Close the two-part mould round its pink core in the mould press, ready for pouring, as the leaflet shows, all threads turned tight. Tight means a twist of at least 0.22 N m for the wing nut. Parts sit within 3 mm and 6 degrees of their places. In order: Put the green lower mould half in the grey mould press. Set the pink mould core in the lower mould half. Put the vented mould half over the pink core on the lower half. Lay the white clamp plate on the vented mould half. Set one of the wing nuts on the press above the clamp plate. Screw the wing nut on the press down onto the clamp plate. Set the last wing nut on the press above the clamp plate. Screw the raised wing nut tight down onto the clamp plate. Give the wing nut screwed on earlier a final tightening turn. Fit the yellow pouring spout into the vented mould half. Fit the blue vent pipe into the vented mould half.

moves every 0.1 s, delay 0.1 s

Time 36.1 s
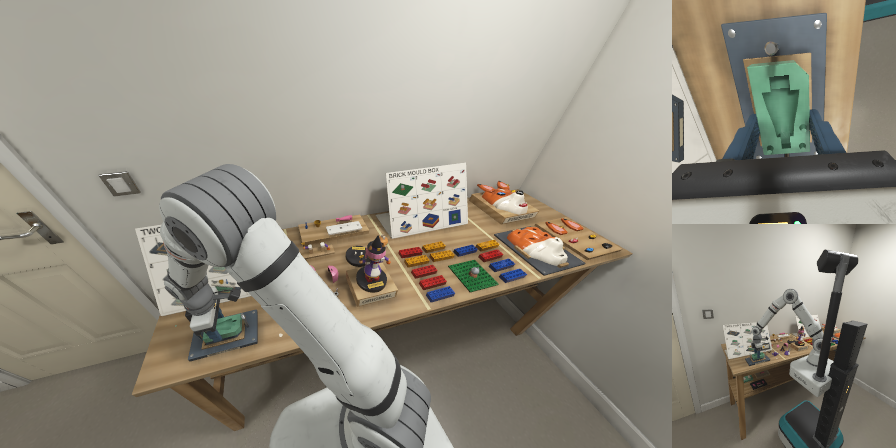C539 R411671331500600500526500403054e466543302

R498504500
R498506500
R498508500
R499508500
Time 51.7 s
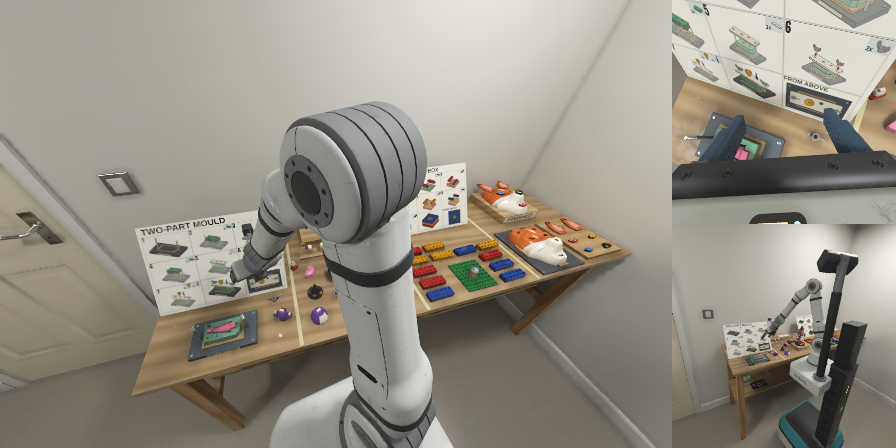C539 R434640363453580537572512568088e504524293

R537492548505471505500
R534497551504472506500
R529503553504472506500
R523509555504472507500
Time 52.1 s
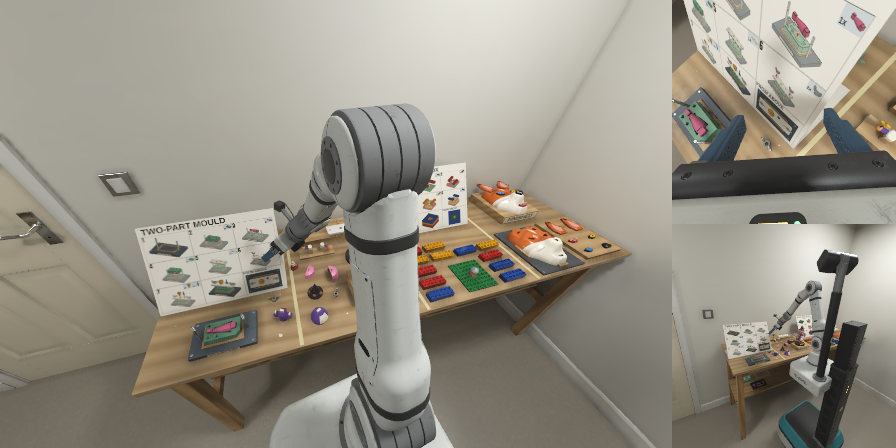C539 R450636383436575518538510592088e509528308

R513517554503472507500
R500524554502472507500
R485530550501476505500
R474533545501484503500
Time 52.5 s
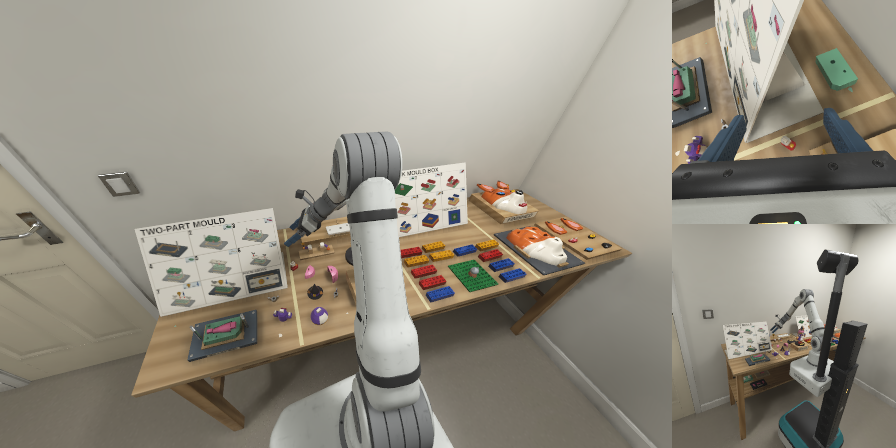C539 R456644407427568489492507599088e509551344

R464534539501491502500
R456534534500496501500
R450533530501499500500
R446531526503499500500
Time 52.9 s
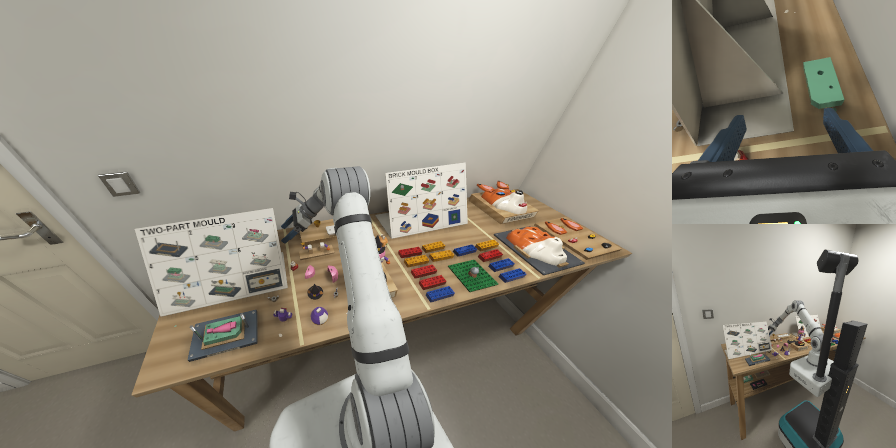C539 R444657422428566479479507597088e503569356

R449526521504498501500
R457521516504498502500
R468514510504499502500
R480506505503499502500
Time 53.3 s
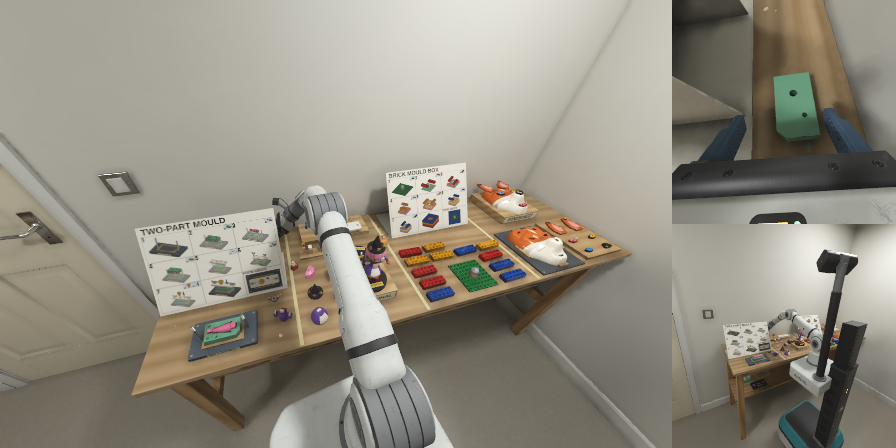C539 R425670431429567479475503597088e492589363

R489501503502500501500
hold
R498499500
hold
